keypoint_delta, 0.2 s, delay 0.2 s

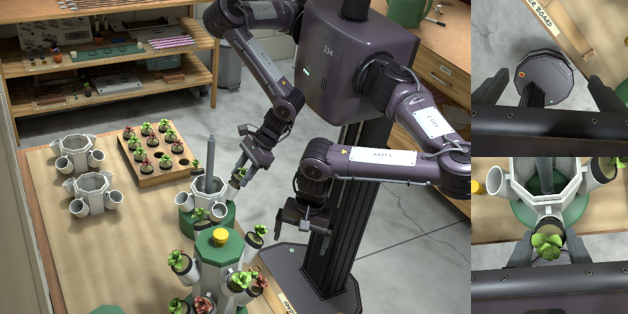R 90 971 1139, -45 87 -21, -42 0 91, 43. L 240 950 874, 0 100 0, -94 0 34, 110. Base. Camera 1138, 5 62 78, 100 -8 0

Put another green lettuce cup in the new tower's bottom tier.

R493513497497501506502501495 L500500500 B500500500
